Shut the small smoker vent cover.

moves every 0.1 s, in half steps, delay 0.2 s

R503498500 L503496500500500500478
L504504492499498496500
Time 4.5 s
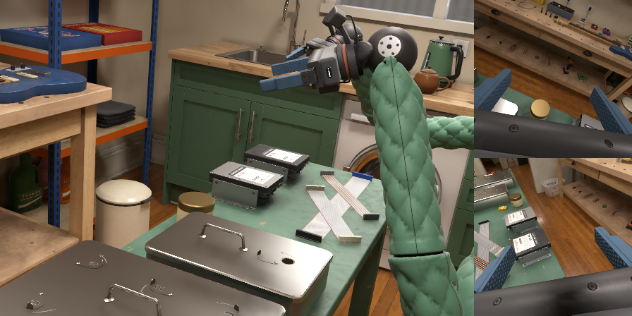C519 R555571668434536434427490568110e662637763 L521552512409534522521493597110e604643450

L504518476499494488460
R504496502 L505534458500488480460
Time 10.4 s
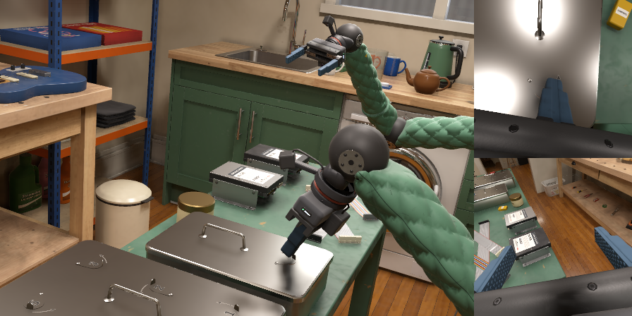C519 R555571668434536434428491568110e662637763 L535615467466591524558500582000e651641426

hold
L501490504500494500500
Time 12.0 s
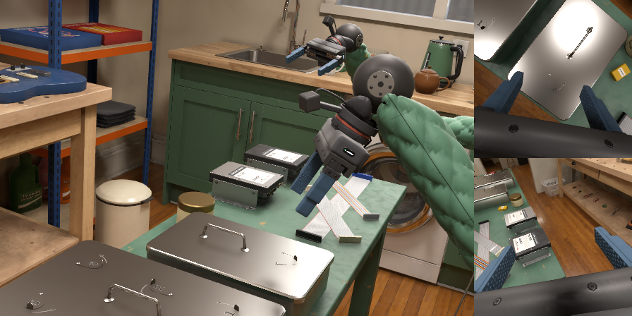C519 R555571668434536434428491568110e662637763 L535590460456590499500501600100e643627424

hold
hold
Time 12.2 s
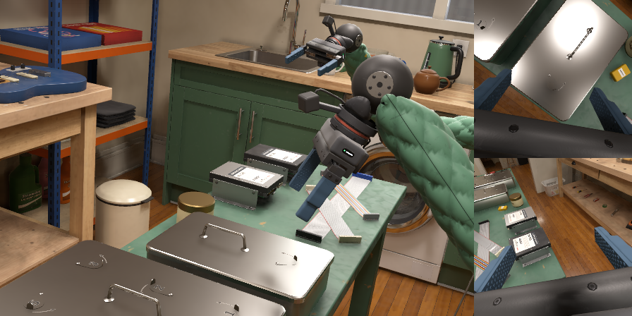C519 R555571668434536434427491568110e662637763 L535590460456590499500501600110e643627424

hold
hold
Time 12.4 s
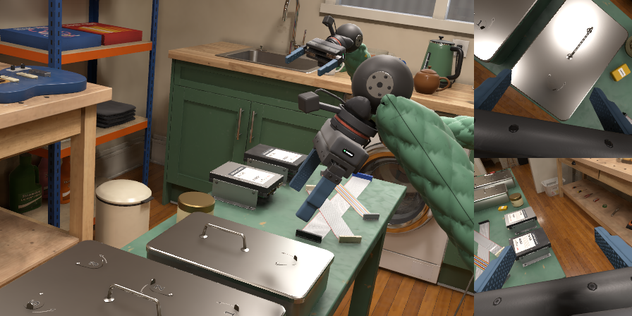C519 R555571668434536434427490568110e662637763 L535590460456590499500501600110e643627424

hold
hold
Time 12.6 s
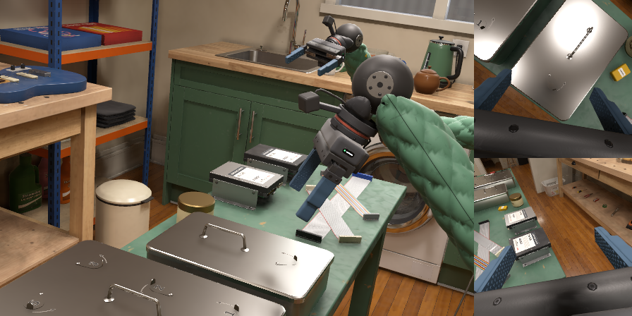C519 R555571668434536434427490568110e662637763 L535590460456590499500501600110e643627424

hold
hold
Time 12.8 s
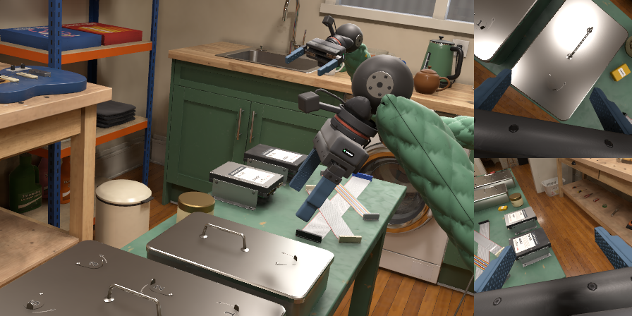C519 R555571668434536434427491568110e662637763 L535590460456590499500501600110e643627424

hold
hold
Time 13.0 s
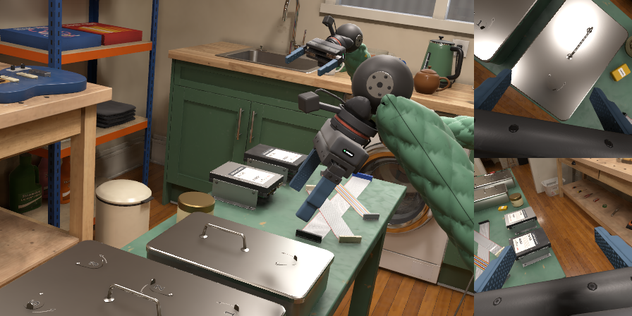C519 R555571668434536434427491568110e662637763 L535590460456590499500501600110e643627424

done
